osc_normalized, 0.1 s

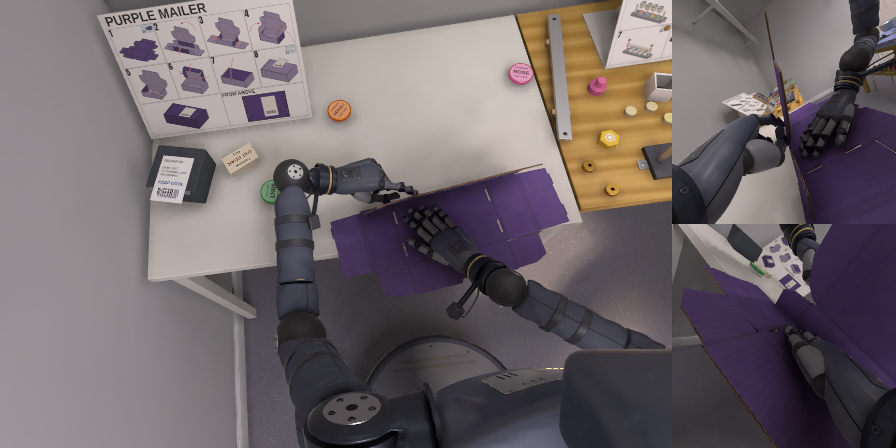R 412 26 776, 29 17 -94, 80 49 34, 29, tips 55 104 74, 27 143 97, 4 154 101, -18 144 98, -40 124 84. L 509 118 884, -10 -51 -85, -9 86 -50, 0, tips 32 -78 95, 28 -110 121, 5 -41 64, -10 -38 59, -22 -37 55. Base. Camera 137 198 1772, 35 4 -94, -11 -99 -8

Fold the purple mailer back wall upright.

[0.000, 0.000, 0.000, 0.000, 0.000, 0.000, 0.70, 0.000, 0.000, 0.000, 0.000, 0.000, 0.000, 0.000, 0.000, 0.000, 0.000, 0.000, 0.000, 0.000, 0.000, 0.000, -0.088, -0.005, -0.038, 0.061, -0.039, -0.004, 1.00, 0.000, 0.000, 0.000, 0.000, 0.000, 0.000, 0.000, 0.000, 0.000, 0.000, 0.000, 0.000, 0.000, 0.000, 0.000, 0.000, 0.000, 0.000]
